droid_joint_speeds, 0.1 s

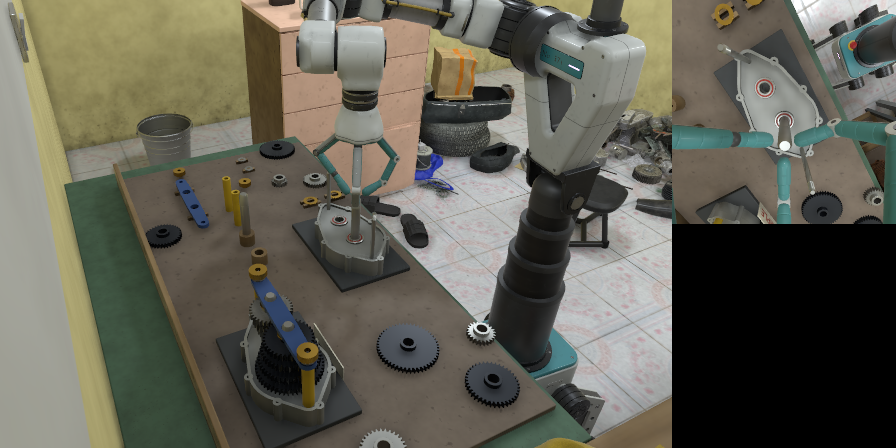R joints 107 23 -98 93 -78 87 123, 501 16 976, 0 0 -100, -58 81 0, 25, tips 0 -20 167, 17 10 167, -16 9 167. Torso joints 313. Base. Camera 870 830 1563, -31 -76 -57, -93 37 1

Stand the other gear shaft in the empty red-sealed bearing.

[0.03, 0.00, -0.05, 0.00, 0.04, -0.03, -0.01, 0.85, 0.000, 0.000, 0.000, 0.000, 0.000, 0.000, 0.000, 0.000, 0.000, 0.014, 0.000, 0.000, 0.00]
